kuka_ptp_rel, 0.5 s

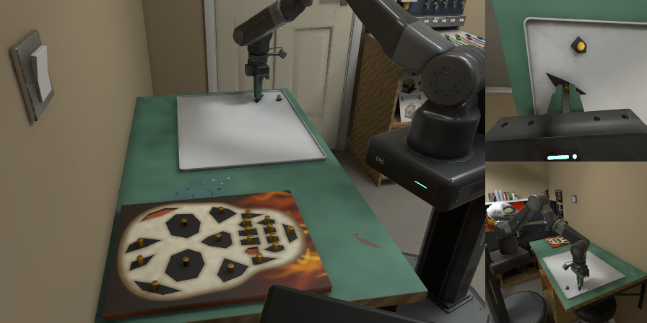R joints 73 67 54 0 59 -60, 189 -652 23, 0 0 -100, 22 97 0, 11. Torso joints 465. Base. Camera 911 547 571, -41 -75 -51, -88 48 0

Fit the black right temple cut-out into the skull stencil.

PTP_REL {A1 -2.36, A2 -4.82, A3 3.53, A4 0.05, A5 1.31, A6 4.18}
GRIP(0.0)
